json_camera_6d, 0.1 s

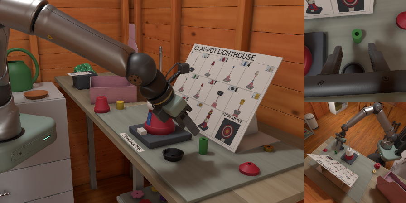R 98 69 794, 57 64 52, 48 26 -84, 46. Base. Camera 392, 1 -96 -29
{"arm": {"position": [0.098, 0.069, 0.794], "rotation": [0.673, -0.723, 0.158, 0.476, 0.259, -0.841], "gripper": 0.046}, "base": [0.000, 0.000, 0.000]}

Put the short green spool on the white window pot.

{"arm": {"position": [0.108, 0.083, 0.800], "rotation": [0.694, -0.707, 0.138, 0.437, 0.261, -0.861], "gripper": 0.046}, "base": [0.000, 0.000, 0.000]}
